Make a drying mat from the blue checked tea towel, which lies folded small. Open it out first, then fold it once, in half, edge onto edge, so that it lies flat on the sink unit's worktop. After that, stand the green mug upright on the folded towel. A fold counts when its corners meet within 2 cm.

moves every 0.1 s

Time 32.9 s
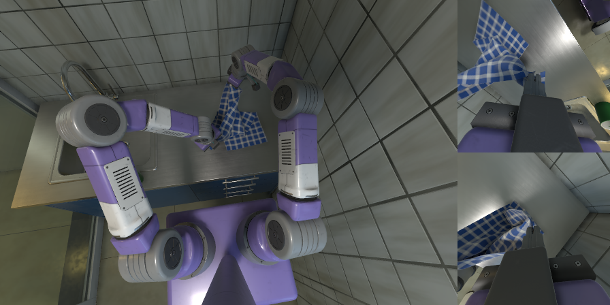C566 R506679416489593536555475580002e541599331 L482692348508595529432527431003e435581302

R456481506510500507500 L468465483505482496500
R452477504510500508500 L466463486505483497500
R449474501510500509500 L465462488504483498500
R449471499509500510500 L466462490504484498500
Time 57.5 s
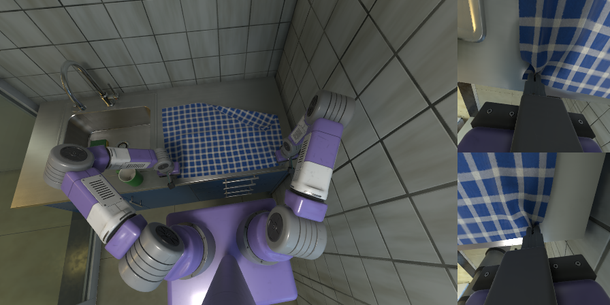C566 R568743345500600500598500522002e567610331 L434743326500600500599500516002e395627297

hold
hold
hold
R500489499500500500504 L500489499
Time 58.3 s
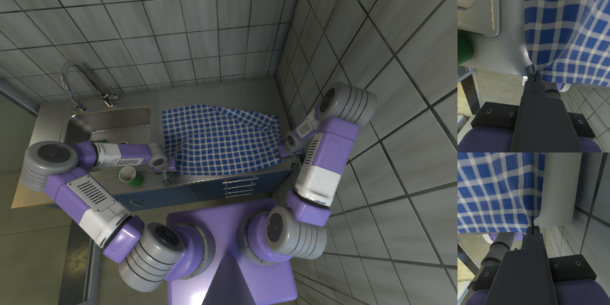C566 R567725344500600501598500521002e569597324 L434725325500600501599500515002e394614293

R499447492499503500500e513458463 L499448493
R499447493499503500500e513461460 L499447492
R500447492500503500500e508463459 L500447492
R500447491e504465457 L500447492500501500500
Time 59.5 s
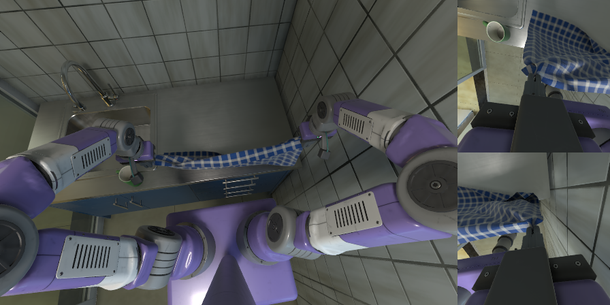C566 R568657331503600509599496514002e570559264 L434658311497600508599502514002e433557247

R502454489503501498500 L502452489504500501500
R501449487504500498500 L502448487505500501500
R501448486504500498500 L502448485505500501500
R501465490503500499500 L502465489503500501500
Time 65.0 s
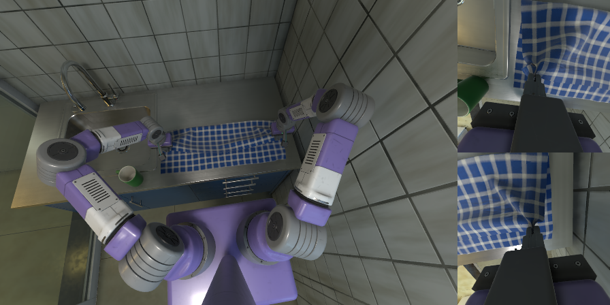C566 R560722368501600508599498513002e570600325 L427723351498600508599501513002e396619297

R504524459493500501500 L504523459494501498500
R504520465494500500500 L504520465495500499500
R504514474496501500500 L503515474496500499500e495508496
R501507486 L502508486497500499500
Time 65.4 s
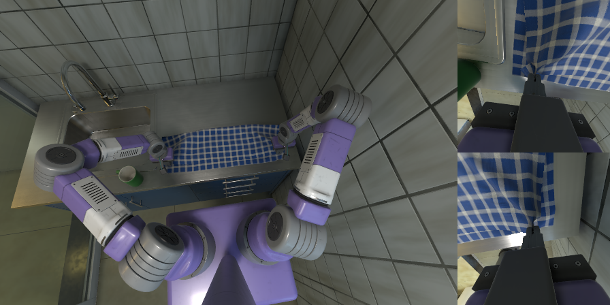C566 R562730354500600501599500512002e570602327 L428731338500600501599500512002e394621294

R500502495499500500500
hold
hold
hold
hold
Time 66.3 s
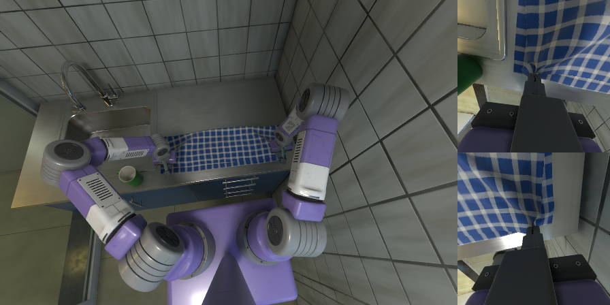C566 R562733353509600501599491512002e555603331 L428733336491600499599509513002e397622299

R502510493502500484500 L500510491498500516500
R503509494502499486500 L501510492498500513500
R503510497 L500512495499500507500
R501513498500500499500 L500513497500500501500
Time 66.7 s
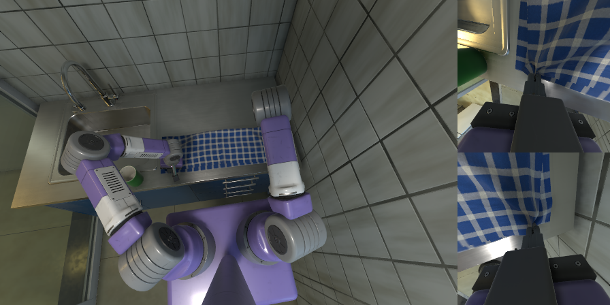C566 R564738350529596504595471513002e529610334 L429738332471596496595530512002e405626306

R499512498499501507500 L502511499501500494500
R496509499499500513500 L504508501502500487500e481506484
R496506501498500515500 L504507501502500484500
R497505501498500515500e578500493 L503507501501500484500
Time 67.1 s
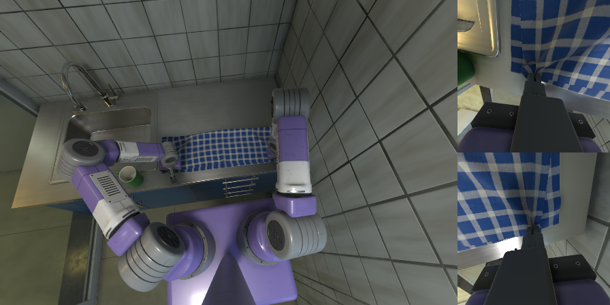C565 R562743349514599501598485513002e546612336 L430743332485599499598515513002e399629302

R499504501499500513500e569503488 L502505501501500487500
R500502501500500510510 L501502501502500490510
R501502501 L499502500
R503501501499500502521 L497502500500500498521
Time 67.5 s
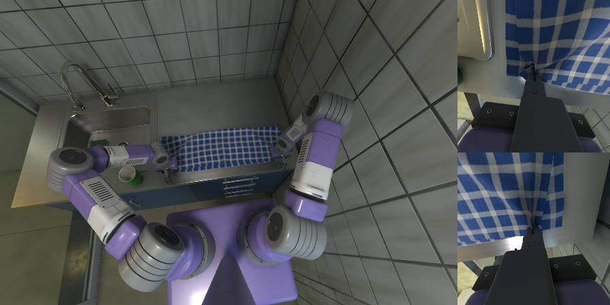C565 R562743350500600501599499513002e567612332 L430743333499600501599500513007e393629296

R504501501 L495503500
R506502501500500500527 L493502499500500500513
R506501500 L491502498
R506501500500500500511 L491502499499500500512
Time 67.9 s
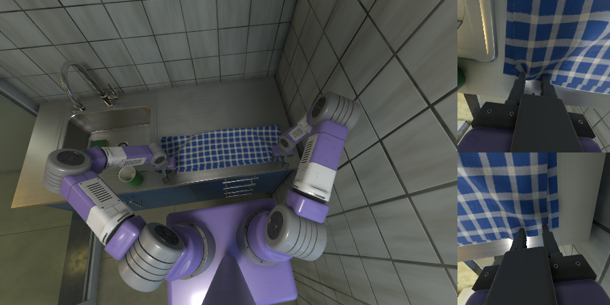C566 R564743350500600500599500513034e571612330 L428743333500600501599499512034e393629295

R507502501 L491502499
R506501501 L493502498
R506501500 L493502498
R504502500 L494502499
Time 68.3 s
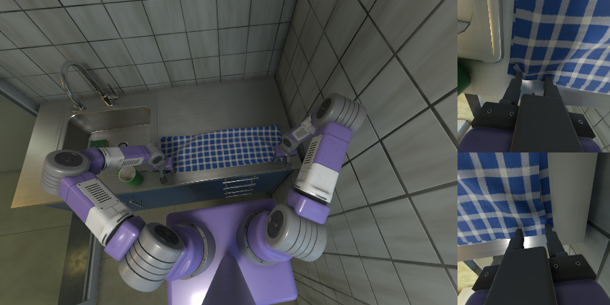C566 R567743351499600501599501513045e574612329 L425743332500600500599500512046e392629294

R503501500 L495502499
R502500500 L496500499
R502492500 L497493499
R501483500 L498483499
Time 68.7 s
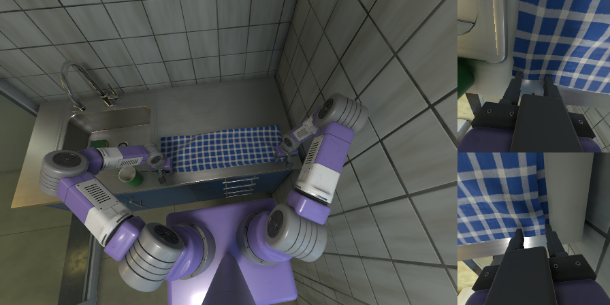C566 R568741350500600500599500513045e575611328 L424742332500600500599500513046e392627293

R499476500 L500476500
R500474499 L500474500
R500476500 L500476500
R500481500 L500481500
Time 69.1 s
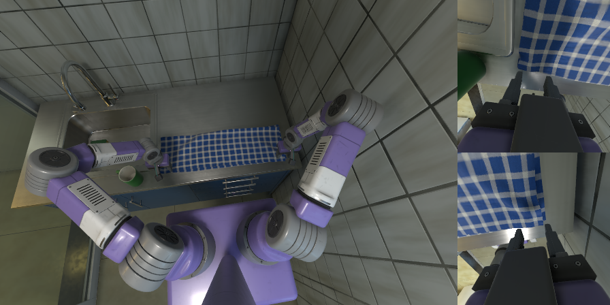C566 R568731351500600501599500513045e577602323 L424731332500600500599500513046e392618291

R500490500 L500490500e498494495
L501497500
L500500500
hold
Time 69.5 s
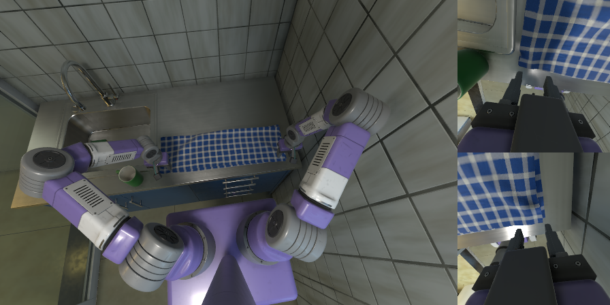C566 R568728350500600500599500513045e578600322 L424728332500600500599500513046e391617290

R497500501 L499498500500500500517
R486500506 L496488499
R472501512501499500504 L492476498500500500539
R460501518502499500500 L487469497500498500500
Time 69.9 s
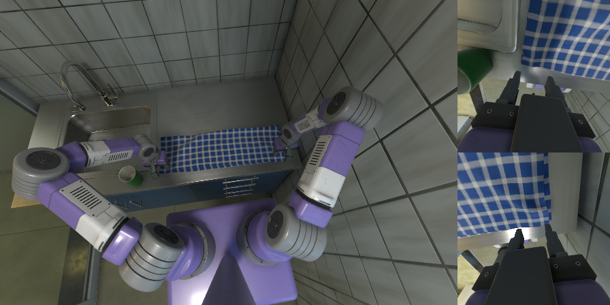C566 R562728353499600501599500513045e573601325 L422723331500600500599500513060e391612287

R452500521502500500505 L482468495500496500534
R449500522502500500500 L475475494500491500500
R448501522502500500507 L469484492500486500500e493488477
R448501522502500500500 L468494492500484500500
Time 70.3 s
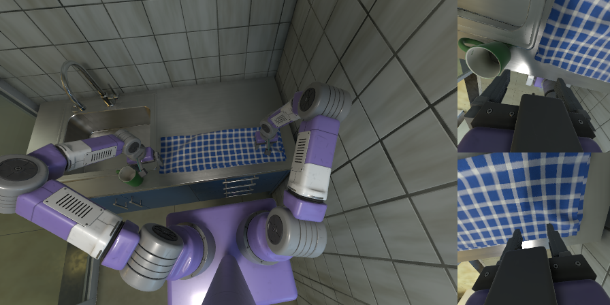C566 R543728361499600504599500514052e558603331 L414712329500600500597500523094e389603278

R448501523503500500500e470511510 L468500492500484500500
R449501523503500501500e471512508 L469502493500483500500
R449501523502500501504e469514507 L470502493500483500500
R448501522502499500500e469516506 L470502492500484500500
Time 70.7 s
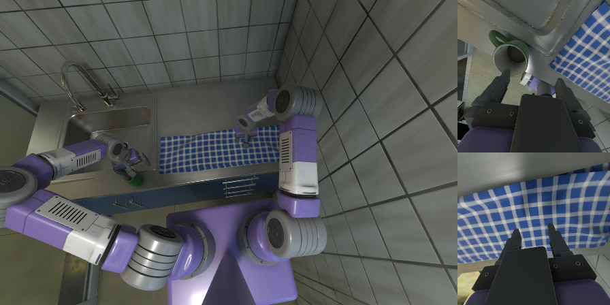C566 R517729372499600507599500513056e544609335 L398712325500600500587500549094e387602271

R448500522503499500500 L470502493500484500500
R449500523503500501500 L476502494500487500500
R449501523502500501504 L483502495500491500500
R449501523502500500500 L491501498500495500500
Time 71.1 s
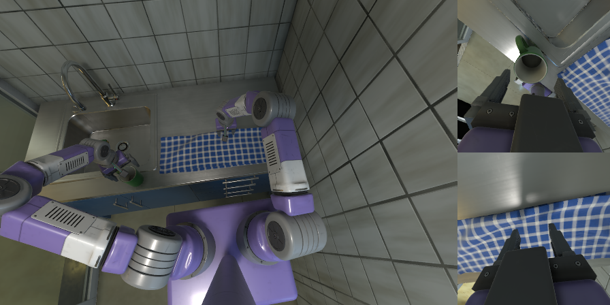C566 R494730382498599510599500514060e530618336 L387713322500600500575500566094e385603268

R450502522503500500500
R457509519
R466516515502500501500
R482523509
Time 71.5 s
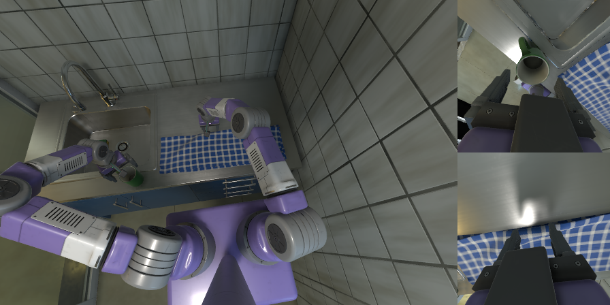C566 R475733390498599513599500514060e516634335 L387713322500600500575500567094e385603267

R494525504
R500521501
R501514500
R501507501
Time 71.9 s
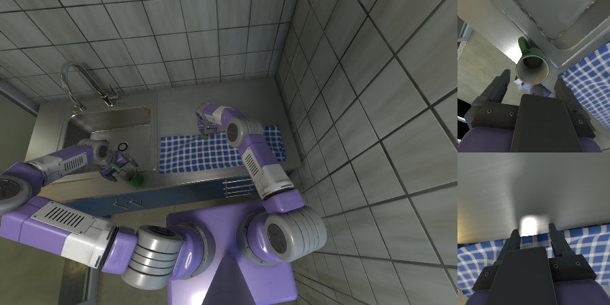C566 R473742391498599513599500514060e513644333 L387713322500600500575500567094e385603267

R500500501
R500489500 L500500500
R501476500
R505467497
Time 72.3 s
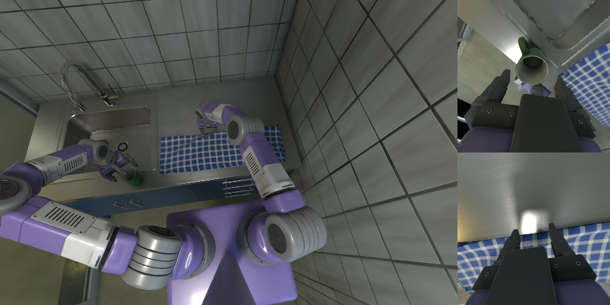C566 R474738391498599514599500514060e514638334 L387713322500600500575500567094e385603267

R511465493499500500500
R521469487497500499500
R531475481495500499500e529463503
R536478479495500499500
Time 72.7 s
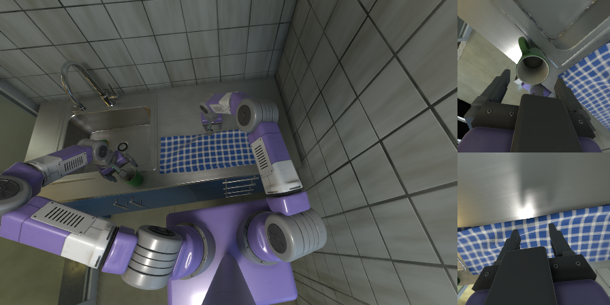C566 R482724386499599510599500514060e523620335 L387713322500600500575500567094e385603267

R537478478495500499500
R536478477495500499500
R535480478495500499500
R530483481495500500500
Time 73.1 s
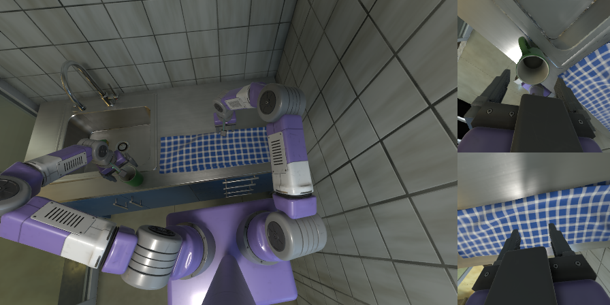C566 R496715377500600505599500514060e536605333 L387713322500600500575500567094e385603267

R523487486496500500500
R513493492
hold
hold
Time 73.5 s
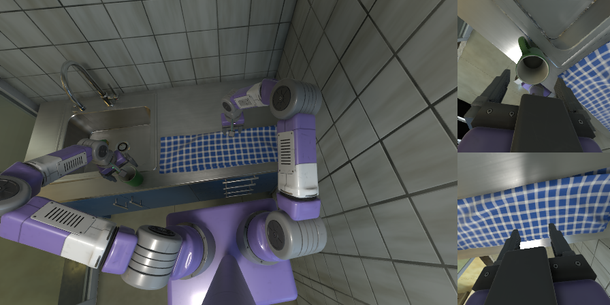C566 R504710372500600501599500514060e541600331 L387713322500600500575500567094e385603267

hold
hold
hold
R510496495500500500505 L497513501
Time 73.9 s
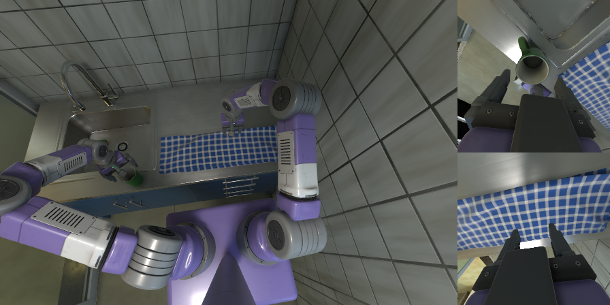C566 R504711372500600500599500514060e541600331 L387713322500600500575500567094e385603267

R520490488500500500512 L495526501500499500500
R529486483 L497531500
R534484480500500500516 L500531500e494524507
R537483478 L501530500
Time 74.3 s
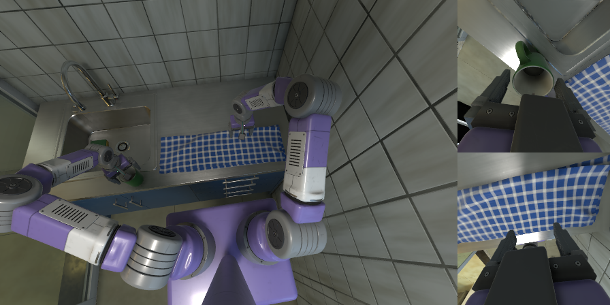C566 R516705365500600501599500514079e550591326 L386725323500600500574500567094e383612271

R536482478499499500506 L500526500500500500460
R536483479 L500516500500500500460
R537483478500500499506e527481476 L499505500500500500460
R537483478e525481474
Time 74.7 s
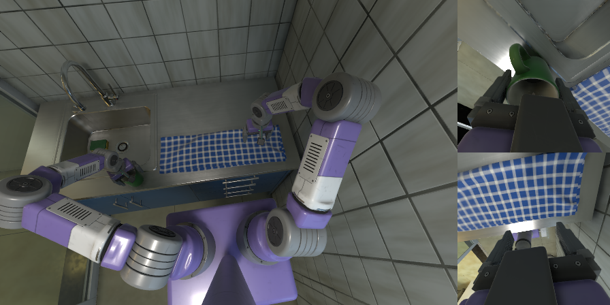C566 R533697355500600501599500515091e562582316 L386733322501600500574500567082e382618273

R534483479499500500503 L500500500500500500460
R527486483 L500500500500500501490
R520491488 L500500500500500501490
R511495494 L500500500500500500490
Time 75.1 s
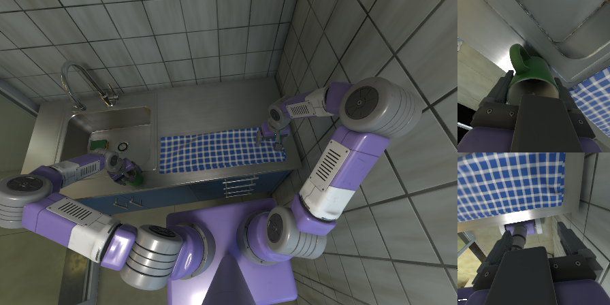C566 R545691348500600500599500515094e569575306 L386733323500600500574500567080e382618273

hold
R500500500
hold
hold
hold
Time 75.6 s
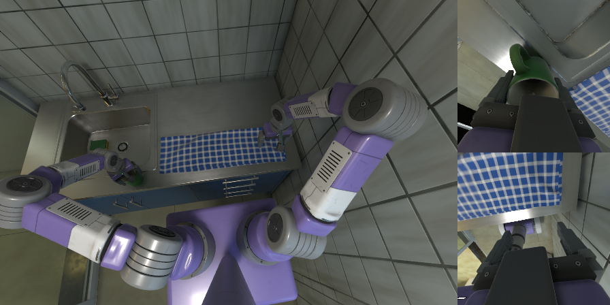C566 R546691348500600500599500515094e570575305 L386733322500600500574500567080e382618273

hold
hold
L500492500
L500484500
L500480501
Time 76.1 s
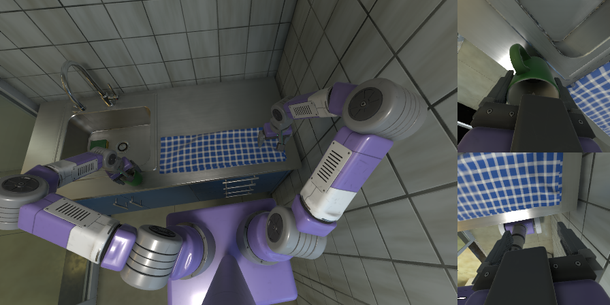C566 R546691348500600500599500515094e570575305 L386730322500600500574500567080e383616272

L500482500
L500489500
hold
L500499500
hold
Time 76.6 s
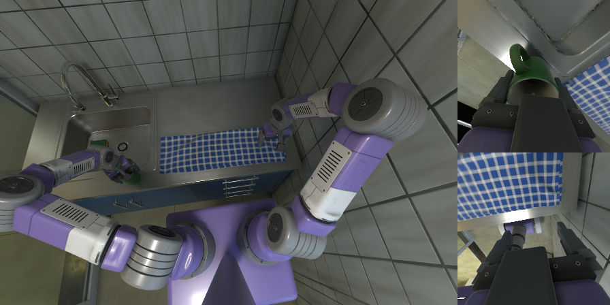C566 R546691348500600500599500515094e570575305 L386725322500600500574500567080e383612271

L502499501
L513499506500503500500e501502504
L527499512500507500500
L538498517500509500500
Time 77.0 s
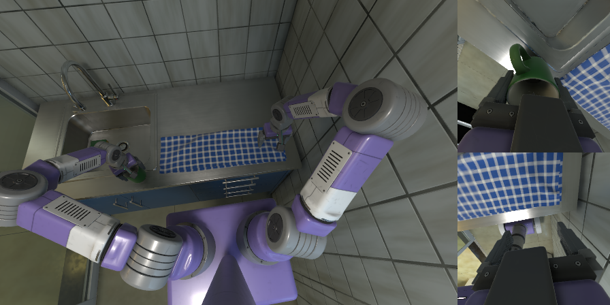C566 R546691348500600500599500515094e570575305 L394725326500600500578500562080e384612274

L544498520500510500500
L546498520500511500500e512503526
L546498520500511500500e513505526
L546499520500511500500e515506527
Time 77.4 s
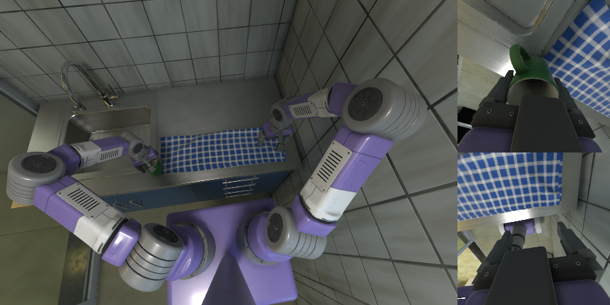C566 R546691348500600500599500515094e570575305 L411725334500600500587500550080e389614285

L546499520501511500500e517507527
L546498520501511500500
L546498520500511500500
L546498521500511500500
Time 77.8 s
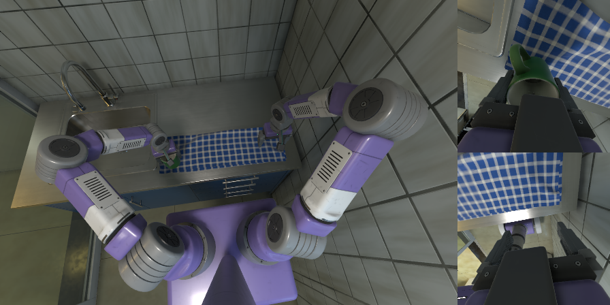C566 R546691348500600500599500515094e570575305 L434724344500600500595500533080e398616298

L546498521500511499500e523511526
L546498520500511500500e525511525
L545499520501511500500e526513524
L546499520501511500500
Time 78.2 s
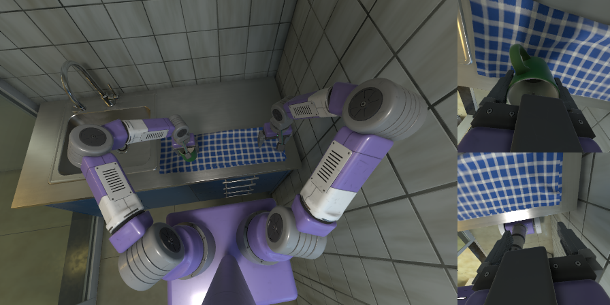C566 R546691348500600500599500515094e569575305 L452724352500600500598500518080e409621309

L543500519500510500500
L535509516500507500500
L525518511500504500500
L514519506
